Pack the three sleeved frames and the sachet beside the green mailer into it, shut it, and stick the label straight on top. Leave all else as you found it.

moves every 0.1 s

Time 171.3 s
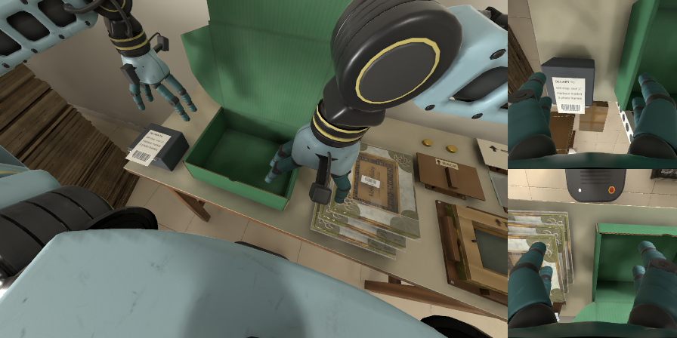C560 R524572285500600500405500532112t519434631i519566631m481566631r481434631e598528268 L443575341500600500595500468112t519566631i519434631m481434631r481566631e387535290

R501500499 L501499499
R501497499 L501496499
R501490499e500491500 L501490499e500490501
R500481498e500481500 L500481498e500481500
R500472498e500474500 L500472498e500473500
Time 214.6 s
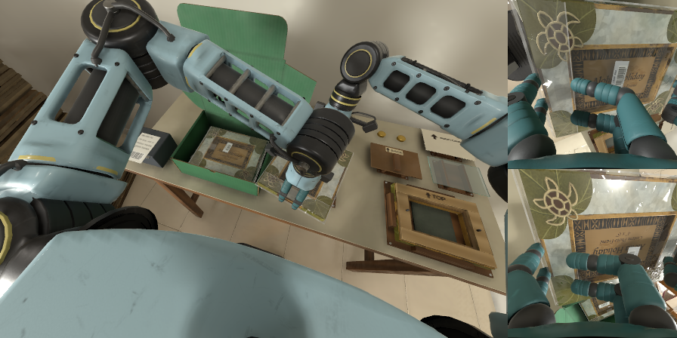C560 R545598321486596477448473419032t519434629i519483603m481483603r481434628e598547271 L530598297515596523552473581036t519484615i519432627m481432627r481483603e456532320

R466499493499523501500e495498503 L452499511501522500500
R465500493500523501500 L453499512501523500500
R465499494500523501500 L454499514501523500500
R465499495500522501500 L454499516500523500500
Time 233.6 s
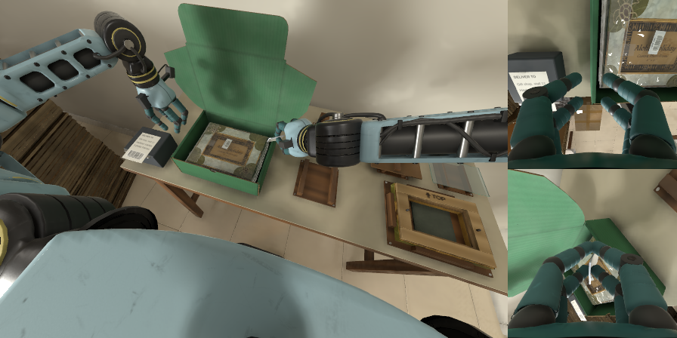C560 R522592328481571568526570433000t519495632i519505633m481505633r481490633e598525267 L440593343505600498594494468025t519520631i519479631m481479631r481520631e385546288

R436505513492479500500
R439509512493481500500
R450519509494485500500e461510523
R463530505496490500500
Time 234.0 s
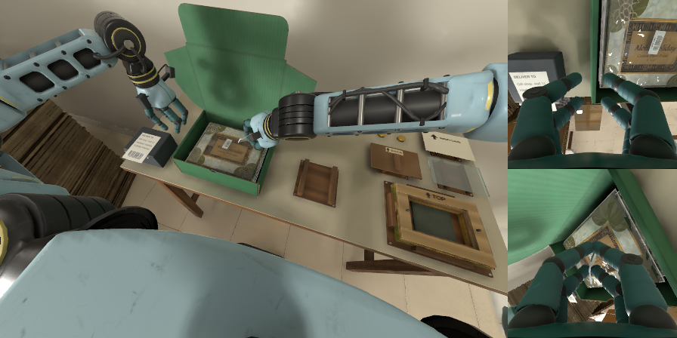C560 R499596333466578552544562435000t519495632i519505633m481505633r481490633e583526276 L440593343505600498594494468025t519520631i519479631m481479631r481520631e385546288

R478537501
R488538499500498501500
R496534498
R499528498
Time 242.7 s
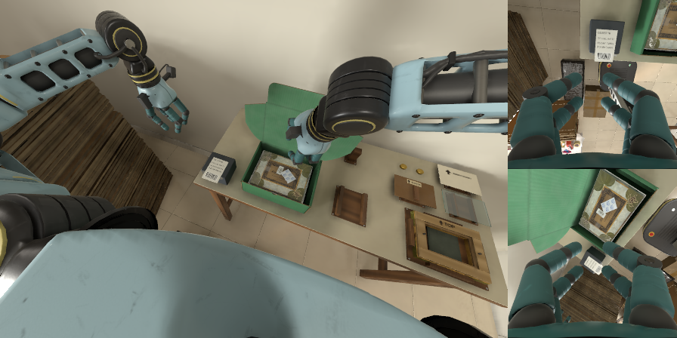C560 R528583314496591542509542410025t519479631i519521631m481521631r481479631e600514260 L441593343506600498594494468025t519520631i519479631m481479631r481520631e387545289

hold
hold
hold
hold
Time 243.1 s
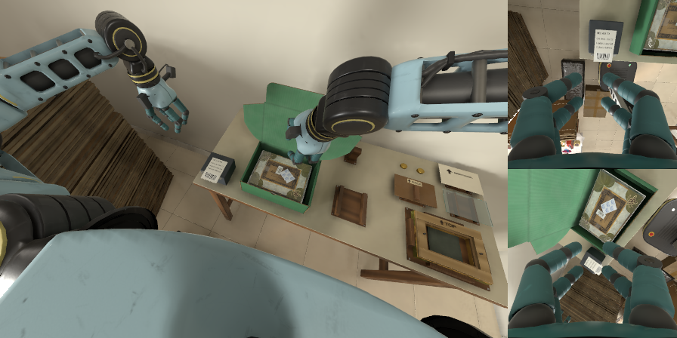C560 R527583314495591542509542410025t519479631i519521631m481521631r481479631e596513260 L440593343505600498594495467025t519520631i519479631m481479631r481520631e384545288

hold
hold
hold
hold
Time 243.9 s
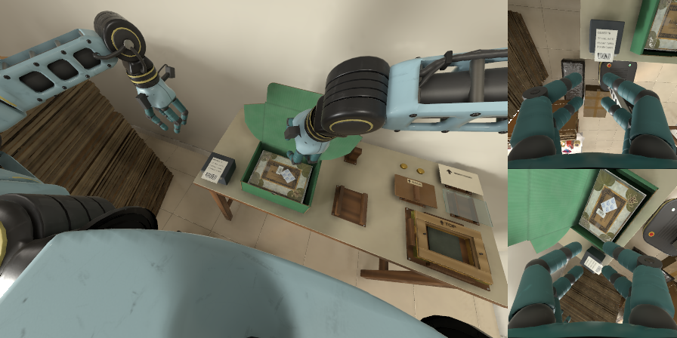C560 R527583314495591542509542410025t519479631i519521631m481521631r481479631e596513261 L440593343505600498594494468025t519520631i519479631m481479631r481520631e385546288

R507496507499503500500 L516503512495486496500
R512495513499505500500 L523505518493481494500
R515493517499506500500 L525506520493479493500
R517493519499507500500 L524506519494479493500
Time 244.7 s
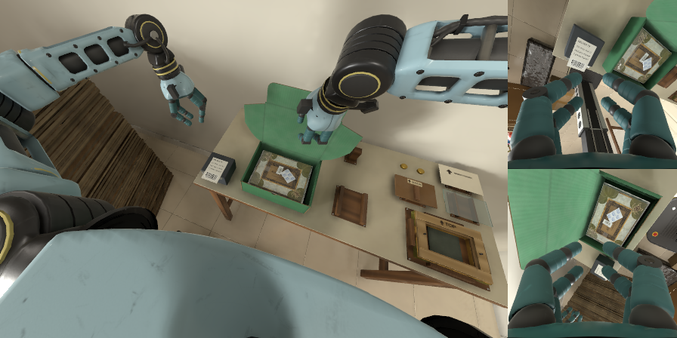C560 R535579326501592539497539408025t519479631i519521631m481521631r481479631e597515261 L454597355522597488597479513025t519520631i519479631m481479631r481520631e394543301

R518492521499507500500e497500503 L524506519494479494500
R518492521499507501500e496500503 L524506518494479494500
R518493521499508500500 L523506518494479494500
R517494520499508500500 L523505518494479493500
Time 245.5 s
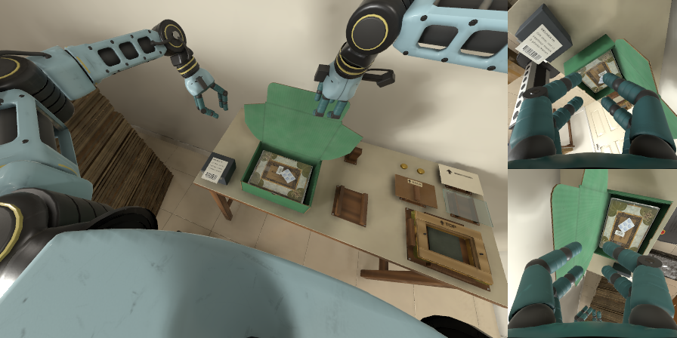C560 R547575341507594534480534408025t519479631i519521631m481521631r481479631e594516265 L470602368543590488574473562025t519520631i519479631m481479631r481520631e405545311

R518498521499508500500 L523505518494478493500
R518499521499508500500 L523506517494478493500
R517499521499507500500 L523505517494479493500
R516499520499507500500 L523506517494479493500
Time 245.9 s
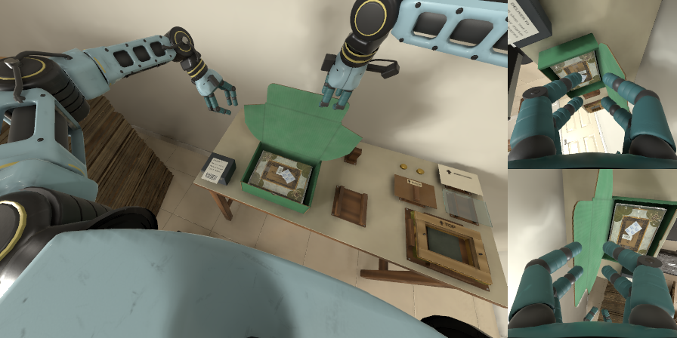C560 R553575349510595531471532410025t519479631i519521631m481521631r481479631e591519268 L479604375552585493553474581025t519520631i519479631m481479631r481520631e410547314

R515499519499507500500 L523506518494479493500
R514499515499506500500 L523506518494479494500
R511499512500505500500 L522505516494480494500
R507499506 L516503510496486496500
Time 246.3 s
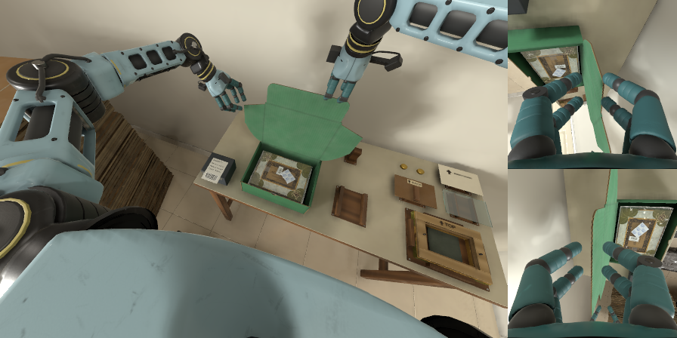C560 R558575355511595529465531412025t519479631i519521631m481521631r481479631e588521271 L486607382559581500530478593025t519520631i519479631m481479631r481520631e415549316

hold
hold
R501500498500500500500
hold
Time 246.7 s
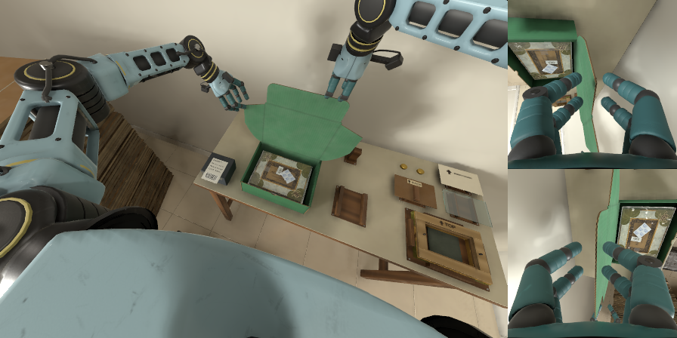C560 R559575356512595529464531412025t519479631i519521631m481521631r481479631e588522272 L488607383561579503523479595025t519520631i519479631m481479631r481520631e416549317

hold
R501508499e497502501
R502517499
R502523499
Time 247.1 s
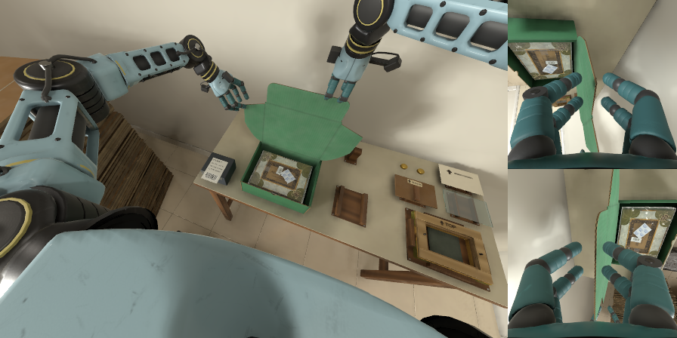C560 R559577356512595528464531412025t519479631i519521631m481521631r481479631e587521272 L488606383561579503523479595025t519520631i519479631m481479631r481520631e415549317

R501523498
R501517498
hold
hold
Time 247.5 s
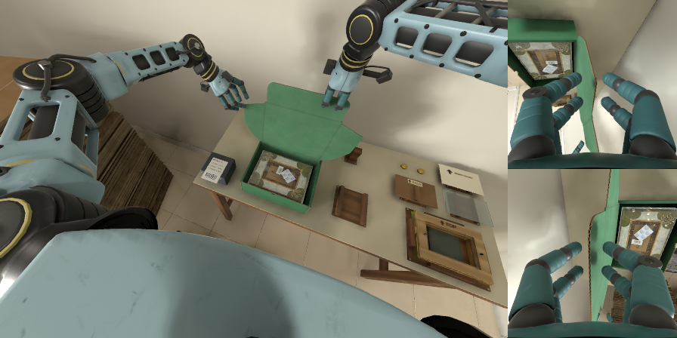C560 R559583356512595528464531412025t519479631i519521631m481521631r481479631e588524272 L488606383561579503523479595025t519520631i519479631m481479631r481520631e415549316

hold
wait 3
R501499497
hold
hold
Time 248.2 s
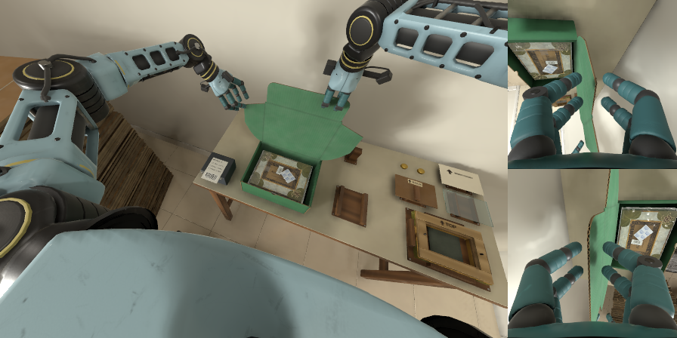C560 R559583356512595528464531412025t519479631i519521631m481521631r481479631e589524272 L488606383561579503523479595025t519520631i519479631m481479631r481520631e415549317

hold
hold
Rt500505500i500496500m500495500r500505500
hold
Ri500496500m500495500r500505500
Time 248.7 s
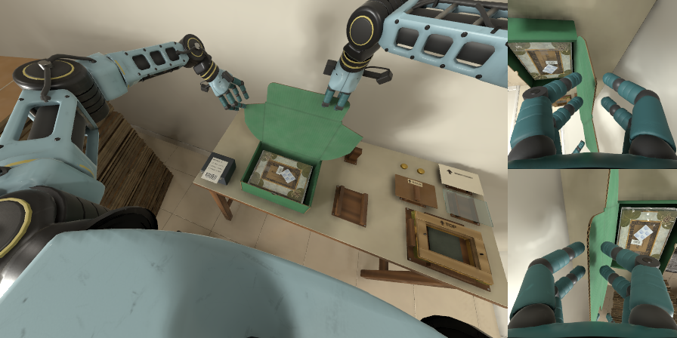C560 R559583356512595528464531412018t519484631i519518631m481517631r481483631e589524272 L488606383561579503523479595025t519520631i519479631m481479631r481520631e415549317

Rt500505500i500496500m500495500r500505500
Ri500496500m500495500r500505500
Rt500505500i500496500m500495500r500505500
Rt500505500i500496500m500495500r500505500
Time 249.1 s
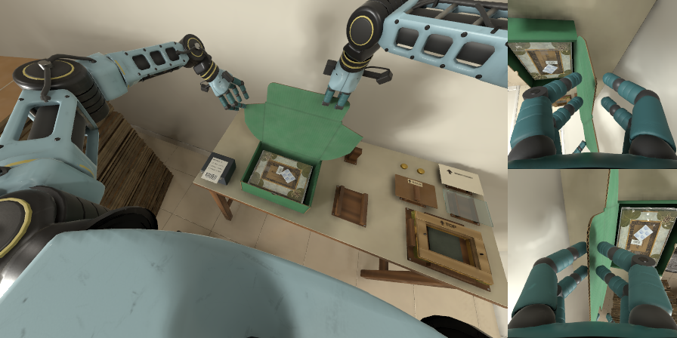C560 R559583356512595528464531412009t519489631i519513631m481512631r481488631e589524272 L488606383561579503523479595025t519520631i519479631m481479631r481520631e415549317

Rt500505500i500496500m500495500r500505500
Rt500505500i500496500m500495500r500505500
Rt500503500i500496500m500495500r500505500
Rt500499500i500496501m500500499r500501500
Rt500502499i500499500m500497499r500502499
Rt500508496i500491495m500488494r500512494
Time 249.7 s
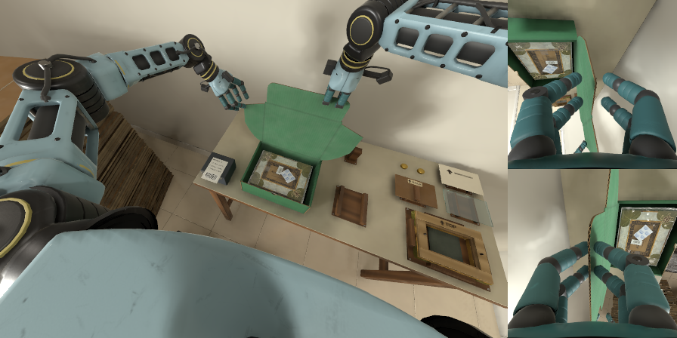C560 R559583356512595528464531412000t519492631i519509631m481509631r481492631e589524272 L488606383561579503523479595025t519520631i519479631m481479631r481520631e415549317

Rt500515493i500482490m500479490r500521489
Rt500518491i500476486m500474485r500526485
Ri500477487
R499500494504501498500
R496501486510501496500
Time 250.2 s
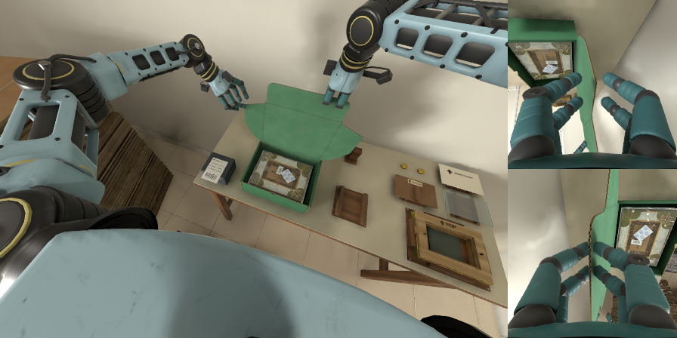C560 R559583356512595529464531412000t519494631i519508630m481508631r481494631e589524272 L488606383561579503523479595025t519520631i519479631m481479631r481520631e415549316

R493504479516500493500e513483484
R492507474519500492500
R492512474520500492500
R492516476519500493500
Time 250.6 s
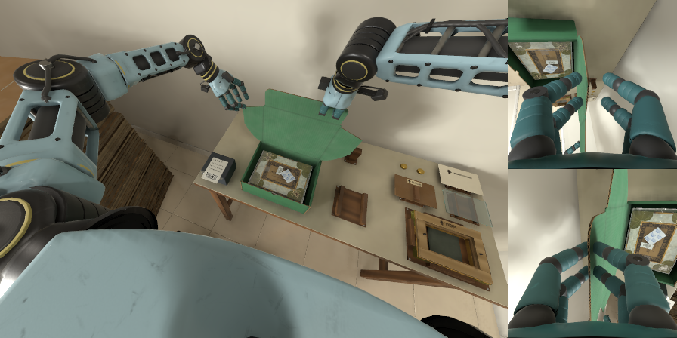C560 R556585349520585548467552421000t519494631i519507630m481507631r481494631e594518266 L488606383561579503523479595025t519520631i519479631m481479631r481520631e416549317

R494521479519500493500
R495526482518500493500 L502500501
R496532486518500492500
R498533490518501492500e486510515
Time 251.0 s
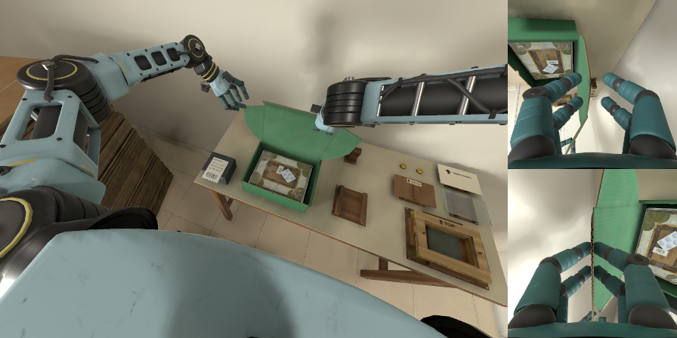C560 R554590344528570566473572435000t519494630i519507630m481507631r481494631e594517267 L489606384561579503523479595025t519520631i519479631m481479631r481520631e417550318

R499531491519500492500e483514519
R499529492520500492500t500514492i500476485m500473484r500523486e485521521
R499529493520500493500e489535523
R500530496520500493500t500513493i500476485r500522487e492545523
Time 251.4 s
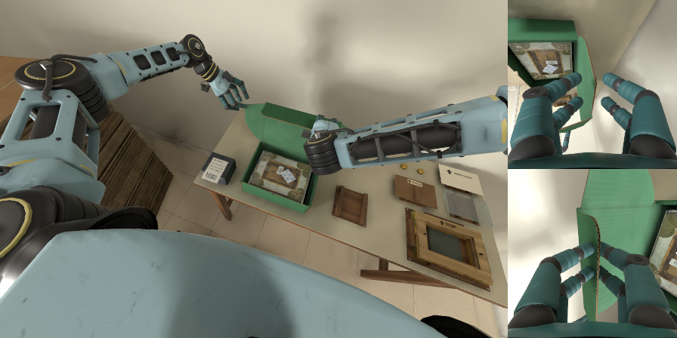C560 R553599341534550580481587454000t519496629i519509631m481509632r481495629e589523272 L489606384561579503523479595025t519520631i519479631m481479631r481520631e416549317

R501519499512500496500t500513494m500473483r500521488e502539513
R502501499498500500500e513515498
R502484500486501505500
R503474501479500508500
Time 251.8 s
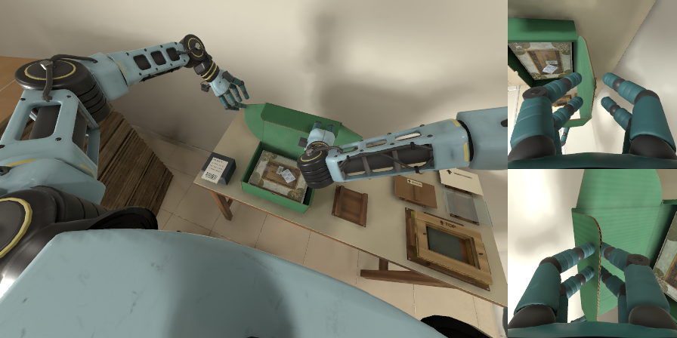C560 R553601340535545582483589458000t519496629i519510631m481509632r481496629e591530273 L489606384561579503523479595025t519520631i519479631m481479631r481520631e416549317

R504471505477500509500t500512494i500474484m500472482r500520489
R505470508477500510500
R505476508481500508500t500512495i500473483
R504485505
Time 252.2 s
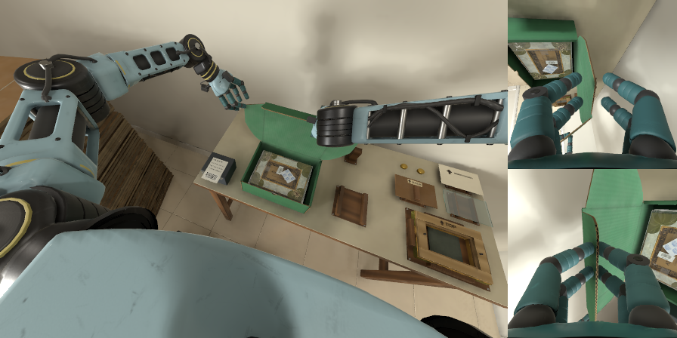C560 R554592342529568567474573437000t519496629i519509631m481508631r481495630e596522267 L489606383561579503523479595025t519520631i519479631m481479631r481520631e416549317

R502493502
R501498500499500501500
hold
R501500498
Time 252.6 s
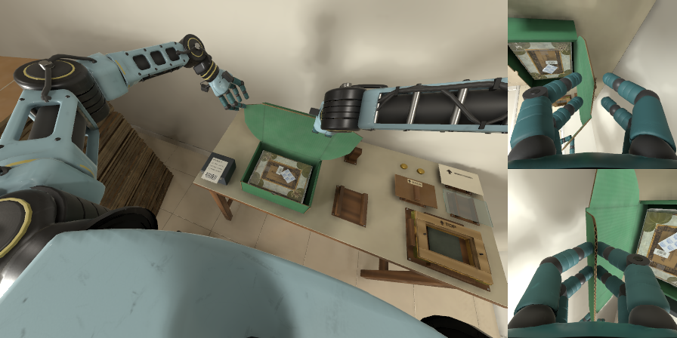C560 R554591343527571565473570434000t519495630i519508631m481508631r481495630e596522266 L488606383561579503523479595025t519520631i519479631m481479631r481520631e416549317

hold
Rt500507497i500486493m500485492r500511495
Rt500501500i500501500m500501500r500501500
Rt500498500i500502500m500502500r500498500
Rt500496500i500504500m500504500r500496500
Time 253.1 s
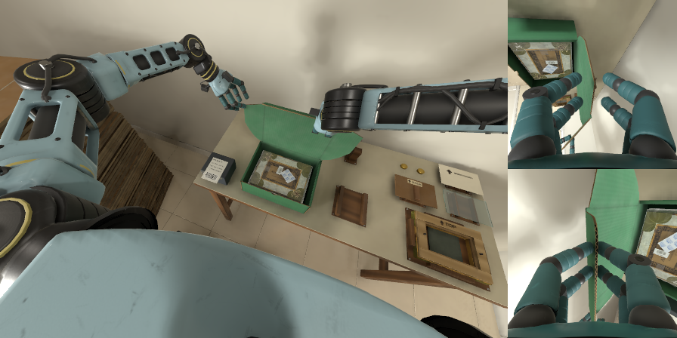C560 R554591343527571565473570434000t519494630i519511631m481511632r481494630e596522266 L488606383561579503523479595025t519520631i519479631m481479631r481520631e416549317

Rt500488500i500509499m500509499r500489500
Rt500484500i500512499m500511499r500484500
Rt500489500i500507500m500508499r500489500
Rt500495501m500504500
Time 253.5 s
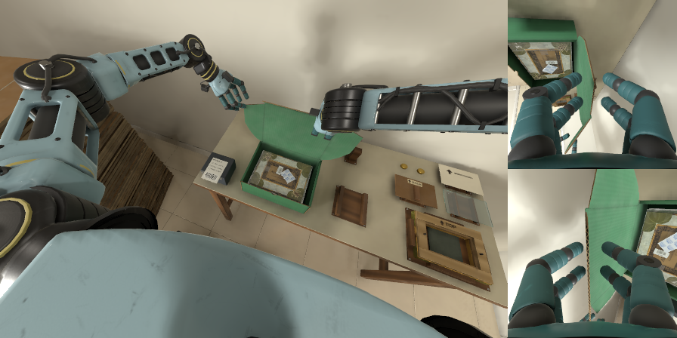C560 R554591343527571565473570434022t519481630i519519630m481519631r481483631e596522266 L488606383561579503523479595025t519520631i519479631m481479631r481520631e416549317

hold
hold
Rr500500501
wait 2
R498493490
R497487481
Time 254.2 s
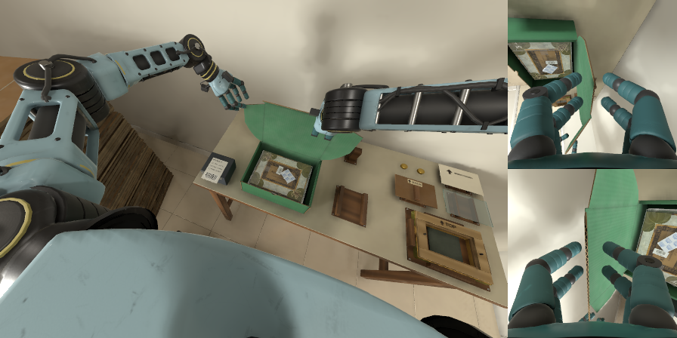C560 R553590342527571565473570434026t519479631i519521631m481521631r481479631e596521265 L488606383561579503523479595025t519520631i519479631m481479631r481520631e416549317

R498482473500500501500
R505482470499500503500
R523487471498499507500e531497465
R542493474496498511500e545507450 L501499498500500500500
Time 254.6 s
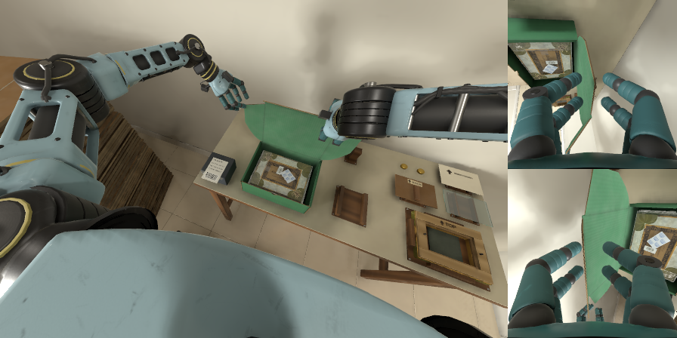C560 R555585333525573564471569433026t519479631i519521631m481521631r481479631e602518259 L489606383561579503523479595025t519520631i519479631m481479631r481520631e416549317

R555499476495497514500e552517437
R559502478495497516500e548526433
R554507484495496518500
R546513492494496519500
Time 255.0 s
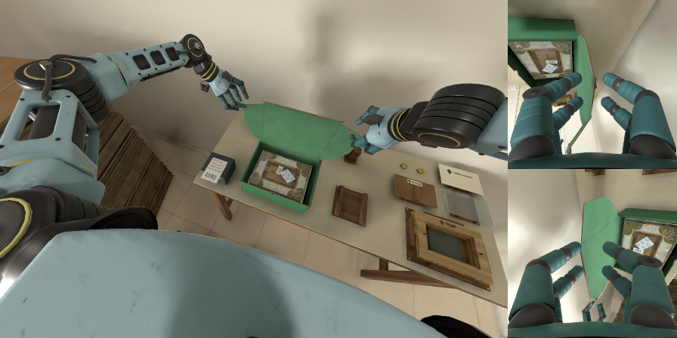C560 R575586326505580560461557428026t519479631i519521631m481521631r481479631e618526236 L488606383561579503523479595025t519520631i519479631m481479631r481520631e415549317

R538518501493496519500
R532522506493496519500
R529524511493496519500
R527526515494496519500
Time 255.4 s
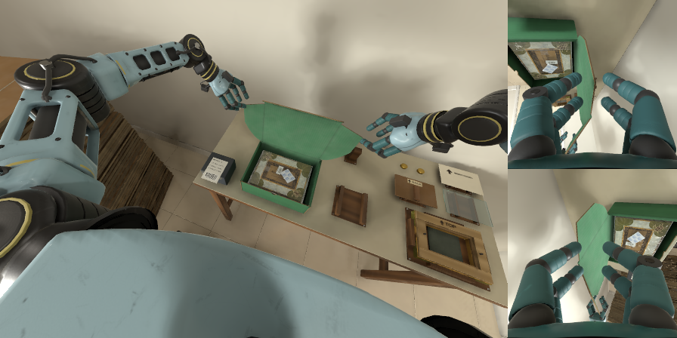C560 R586594328483583553453540421026t519479631i519521631m481521631r481479631e623535228 L488606384561579503523479595025t519520631i519479631m481479631r481520631e416549317

R523526520495496519500
R519527524496497517500
R515526525496497515500
R511523524496498513500
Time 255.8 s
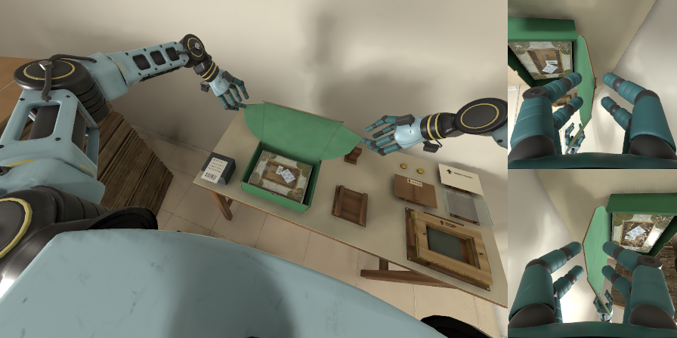C560 R593603336464581547449525417026t519479631i519521631m481521631r481479631e622540235 L488606383561579503523479595025t519520631i519479631m481479631r481520631e415549317

R506515516
R501507508499499504500
hold
hold
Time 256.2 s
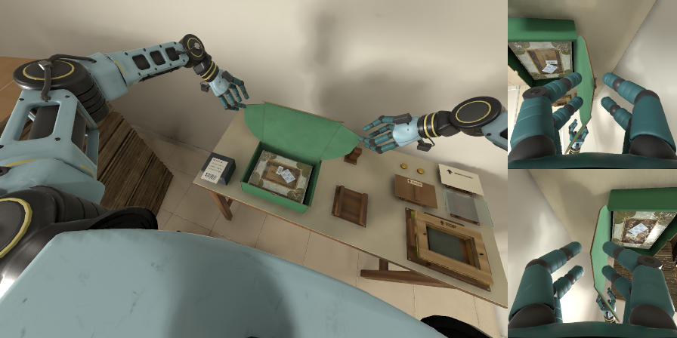C560 R594606339459579545449521416026t519479631i519521631m481521631r481479631e621544240 L488606383561579503523479595025t519520631i519479631m481479631r481520631e415549317

R499499498
hold
Re500506501
Re502517499
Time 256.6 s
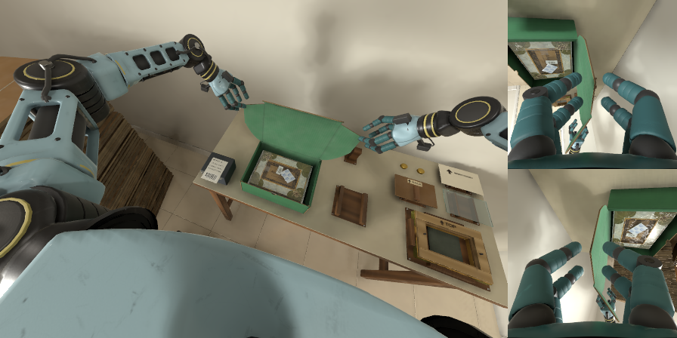C560 R594606340459579545449521416026t519479631i519521631m481521631r481479631e621544240 L488606383561579503523479595025t519520631i519479631m481479631r481520631e415549317

hold
hold
hold
Re498539497 Le503500501
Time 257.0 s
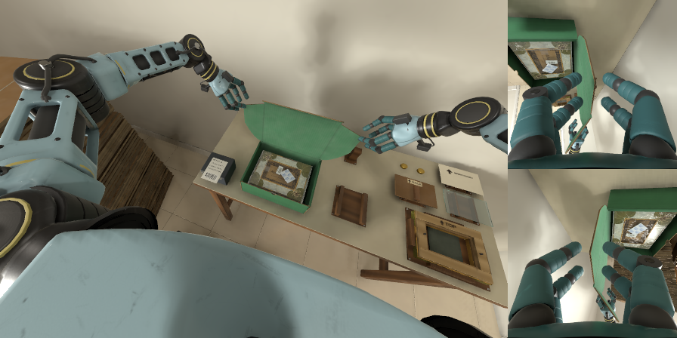C560 R593606339459579545449521416026t519479631i519521631m481521631r481479631e621548239 L488606383561579503523479595025t519520631i519479631m481479631r481520631e415549317

Re497548496
Re495551496
Re493540498
Re491534501
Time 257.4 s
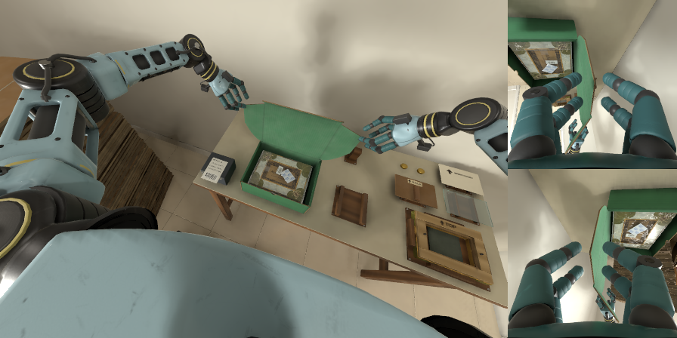C560 R593606339459579545449521416026t519479631i519521631m481521631r481479631e620563238 L488606383561579503523479595025t519520631i519479631m481479631r481520631e415549317

Re489533503
hold
hold
R500499499
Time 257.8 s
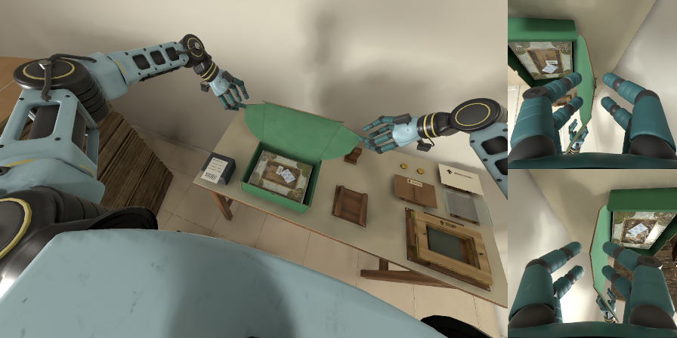C560 R594606339459579545449521416026t519479631i519521631m481521631r481479631e618571238 L488606383561579503523479595025t519520631i519479631m481479631r481520631e415549317

hold
hold
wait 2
Le502509500
Le501517500
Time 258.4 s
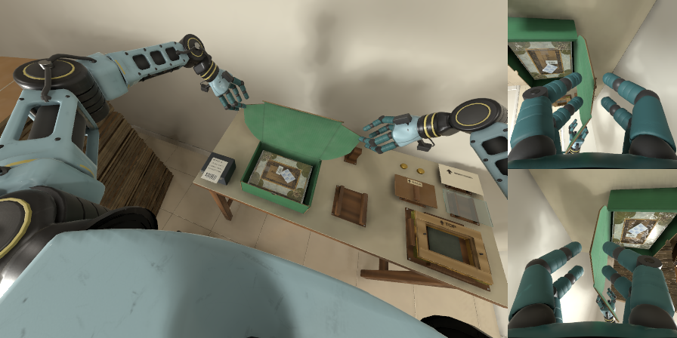C560 R594606339459579545449521416026t519479631i519521631m481521631r481479631e618571238 L488606383561579503523479595025t519520631i519479631m481479631r481520631e415550317

Le501524499
Le502526498
Re497503502 Le504527498
Le506526499
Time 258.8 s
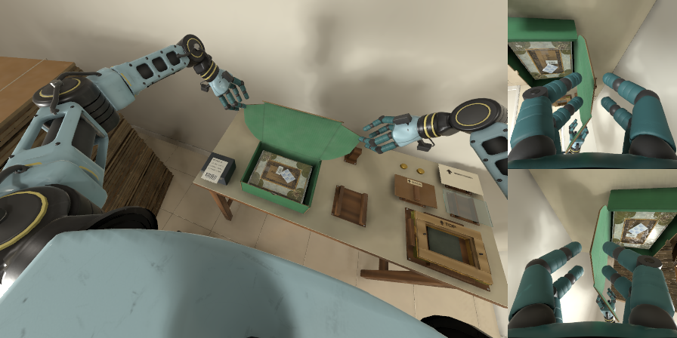C560 R594606339459579545449521416026t519479631i519521631m481521631r481479631e618571238 L488606383561579503523479595025t519520631i519479631m481479631r481520631e415558316

Le508527499
Le510527499
Le510524498
hold
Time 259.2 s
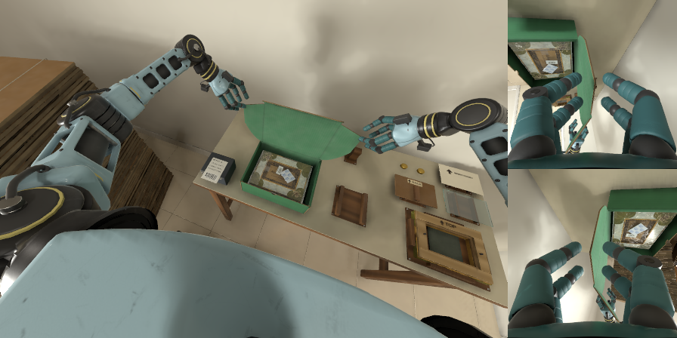C560 R594606339459579545449521416026t519479631i519521631m481521631r481479631e617572238 L488606383561579503523479595025t519520631i519479631m481479631r481520631e417567315

hold
hold
hold
R495506503499499500500 L505506499499501500500
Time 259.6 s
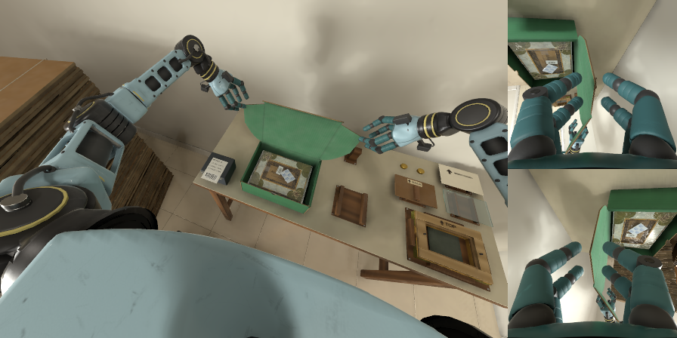C560 R594606339459579545449521416026t519479631i519521631m481521631r481479631e617572238 L488606383561579503523479595025t519520631i519479631m481479631r481520631e417568315

R490513508498499501500 L511513500498502501500
R487520512497498501500 L516519500497503501500
R488521512497498501500 L516520501497503501500
R492515507 L511515500
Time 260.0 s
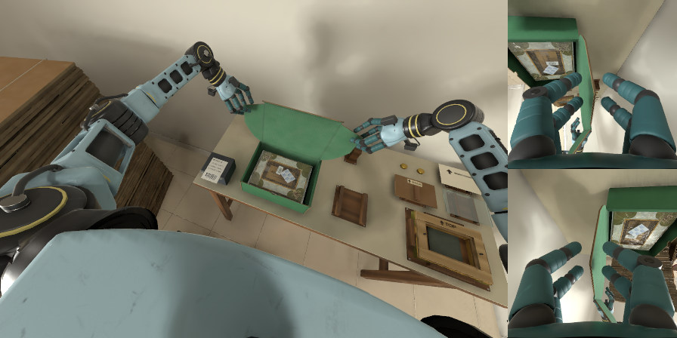C560 R590613343457580541451517415026t519479631i519521631m481521631r481479631e614574243 L493613384560580498527483595025t519520631i519479631m481479631r481520631e423570316

R495507502
R498501498500500500500
hold
hold
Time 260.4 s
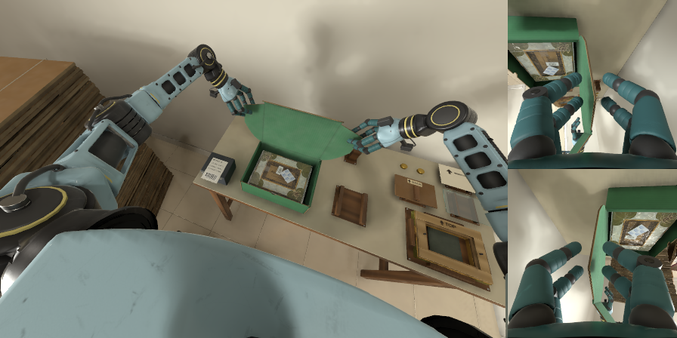C560 R589614344456580541451517414026t519479631i519521631m481521631r481479631e613575244 L494614384560580497527483595025t519520631i519479631m481479631r481520631e425570317

hold
hold
R499500500
R499499500 L499499499
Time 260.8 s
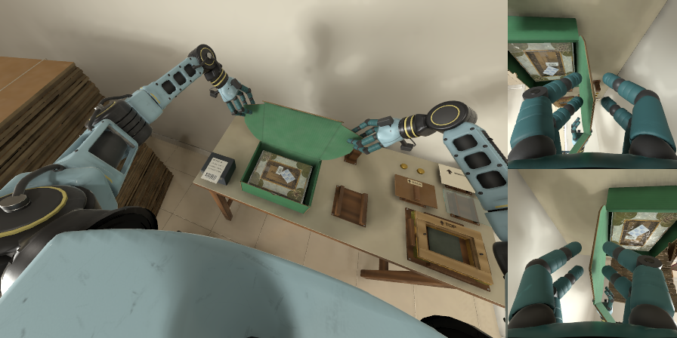C560 R589614344456580541451517414026t519479631i519521631m481521631r481479631e613575244 L494614384560580497527483595025t519520631i519479631m481479631r481520631e425570317

R499499500
hold
hold
Rt500506500i500496500m500495500r500506500 Lt500495500i500505500m500505500r500496500
hold
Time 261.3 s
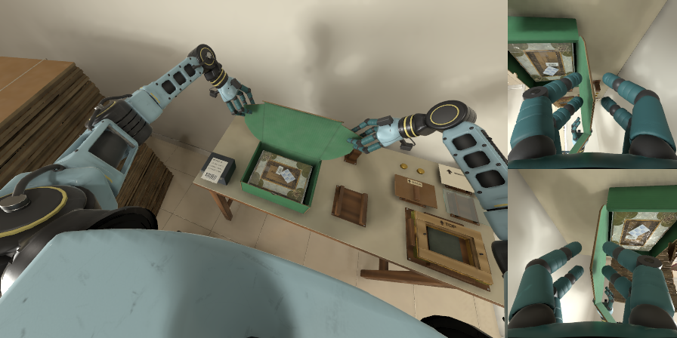C560 R589614344456580541451517414024t519480631i519520631m481520631r481480631e613575245 L494614384560580497527483595023t519519631i519480631m481480631r481520631e425570317

Rt500506500i500496500m500495500r500506500 Lt500495500r500496500
Rt500506500i500496500m500495500r500506500 Lt500495500i500505500m500505500r500496500
Rt500506500i500496500m500495500r500506500 Lt500495500i500505500m500505500r500496500
Rt500506500i500496500m500495500r500506500 Lt500495500r500496500
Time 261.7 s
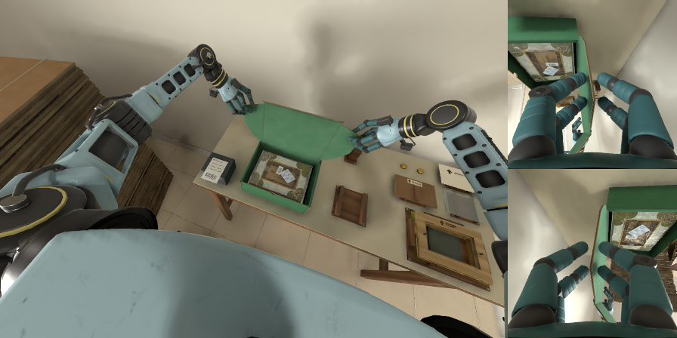C560 R589614344456580541451517414011t519488631i519515631m481514631r481488631e613575245 L494614384560580497527483595010t519513631i519486631m481486631r481515631e425570317

Rt500506500i500496500m500495500r500506500 Lt500495500i500505500m500505500r500496500
Rt500506500i500496500m500495500r500506500 Lt500495500i500505500m500505500r500496500
Ri500496501m500495500 Lt500495500i500505500m500505500r500496500
Rt500501499i500496500m500499499 Lt500499500i500505500m500505500r500496500
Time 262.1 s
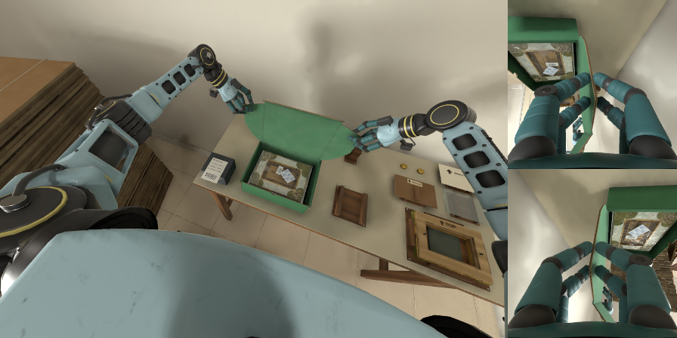C560 R589614344456580541451517414001t519494632i519511631m481510632r481493632e613575245 L494614384560580497527483595001t519508631i519491631m481491631r481510631e425570317

Rt500505497i500496498m500494497r500506497 Li500499500m500499500r500496500
Rt500511494i500487493m500485492r500516491 Lt500500499r500495500
Rt500517492i500478488m500477488r500524486 Lt500494498i500507497m500507497r500495498
Rt500517491i500476486m500474486r500525484 Lt500488495i500518492m500518492r500487493
Lt500483491i500526486m500526486r500478486
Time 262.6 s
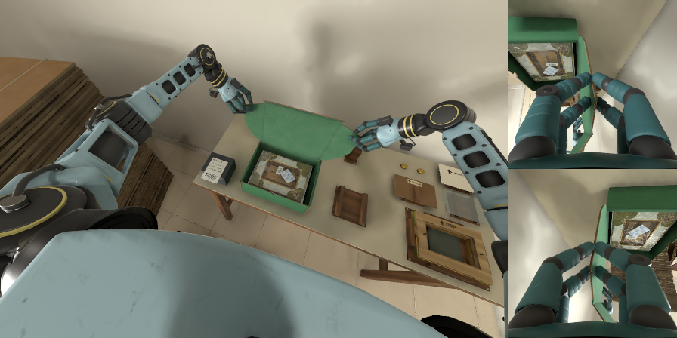C560 R589614344456580541451517414000t519496631i519509630m481509631r481495631e613575245 L494614384560580497527483595000t519506631i519493631m481493631r481507630e425570317

Rr500524485 Li500526485m500525485r500477485
R499499498500501500500 L499499498500498500500t500483491i500525486m500524486r500477486
R497499494498507501500 L498499494497492501500
R494499489495514503500 L496499489495486502500
R491499485494520504500 L496499484493481502500
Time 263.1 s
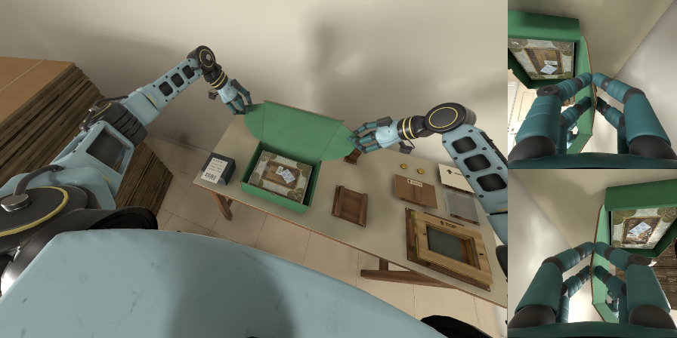C560 R588614343458581542445514417000t519496631i519509630m481508631r481495631e614575243 L493614382559581499520486597000t519506631i519493631m481493631r481506630e422570316

R490499485493522505500 L497499482492479501500
R489499486493522505500 L498500481491478500500
R488499487494521506500 L500500482491478500500
R486500488494521507500 L502500482491478499500
